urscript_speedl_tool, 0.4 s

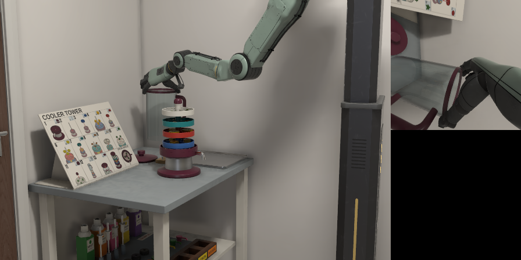R -156 250 2459, 7 58 81, -100 0 9, 115, tips 22 -20 144, 28 133 145, 5 133 147, -16 125 146. Camera 548, 0 17 98, 100 1 0

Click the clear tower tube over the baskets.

speedl(in_tool([-0.040, -0.041, -0.191, -0.50, 0.00, -0.33]), a=5)
rq_move(0)
set_thumb([0.000, 0.000, 0.000])
set_index([0.000, 0.000, 0.000])
set_middle([0.000, 0.000, 0.000])
set_ring([0.000, 0.000, 0.000])
